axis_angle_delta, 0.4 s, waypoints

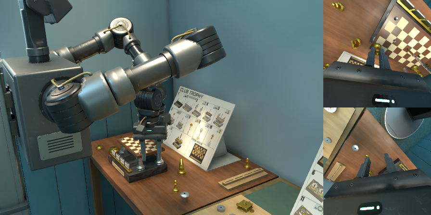R 350 -119 173, 0 0 -100, -84 54 0, 40. L 474 61 141, 1 0 -100, -31 95 0, 13. Base. Camera -112 -1057 674, 46 84 -30, 87 -49 -4

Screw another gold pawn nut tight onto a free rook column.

right position: 0.0 0.0 0.0
left position: 0.0 -0.1 0.0; rotation: -0.02 0.00 1.00 42.2; gripper: 2.4
base: 0.0 0.0 0.0
